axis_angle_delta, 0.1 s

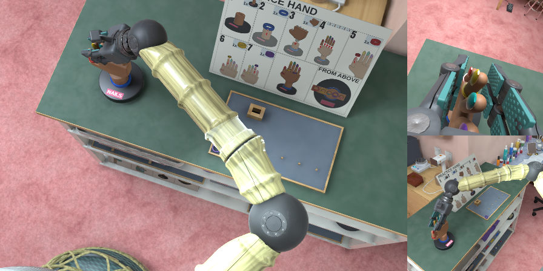R 716 235 200, -13 69 -71, 98 20 2, 31. Camera 387 -281 1343, 23 14 -96, 51 -86 0

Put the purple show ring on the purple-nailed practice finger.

position: 0.3 -1.5 1.5
